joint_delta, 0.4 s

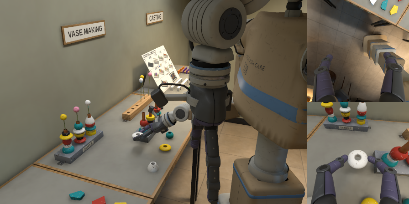R joints -6 -8 -18 100 45 -34 77, 452 -272 73, 76 -29 -58, -36 -93 0, 48, tips 0 -33 146, 0 32 146. L joints -16 146 18 119 -51 41 -118, 323 369 371, 0 0 -100, 0 -100 0, 126, tips 0 75 146, 0 -74 147. Torso joints 613. Base. Camera 418 744 640, -3 -93 -38, -100 3 -1

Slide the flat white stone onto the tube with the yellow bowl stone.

R515513520706642354289486t500507498i500489498 L500500500499500501500500 B500500500
